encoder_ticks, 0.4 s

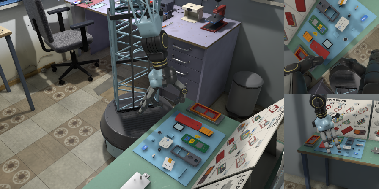R joints 27 65 20 116 18 -11 67, 649 -33 105, 26 17 -95, -24 -94 -24, 44, tips 0 -35 158, 30 121 160, 0 32 160, -30 121 160. Torso joints 789. Camera 1421 -356 798, -77 20 -61, 26 97 0
2357,2785,2276,3367,2253,1921,2814,44,0,-35,158,30,121,160,0,32,160,-30,121,160,789

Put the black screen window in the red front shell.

2182,2778,2150,3301,2453,2004,2928,44,0,-35,158,30,125,156,0,33,160,-30,125,156,789
